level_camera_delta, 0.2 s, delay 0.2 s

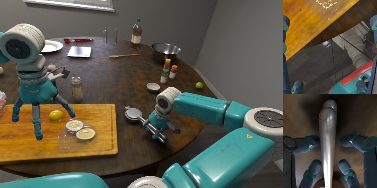R 126 545 507, -7 98 18, -100 -7 -3, 42, tips 0 -28 123, 28 0 123, 0 27 123, -27 0 123. L -234 358 350, 0 100 0, 97 0 25, 126, tips 0 73 123, 73 0 123, 0 -73 123, -73 0 123. Camera 1487, 7 57 82, 99 -13 0

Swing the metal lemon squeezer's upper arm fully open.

R500500500500500500485t500515500i493500501m500501500r499500500 L500500500
